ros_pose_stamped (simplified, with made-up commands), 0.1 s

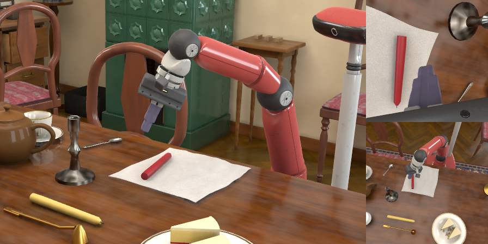R 411 -367 127, 11 -38 -92, 21 -89 40, 0. Camera 1806 -10 607, -93 -18 -31, -20 98 3
pose: {position: {x: 0.4108, y: -0.3669, z: 0.1270}, orientation: {x: 0.973, y: 0.113, z: 0.032, w: 0.200}}
gripper: {position: 0.0000}

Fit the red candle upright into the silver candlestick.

pose: {position: {x: 0.4084, y: -0.3652, z: 0.1237}, orientation: {x: 0.976, y: 0.103, z: 0.036, w: 0.189}}
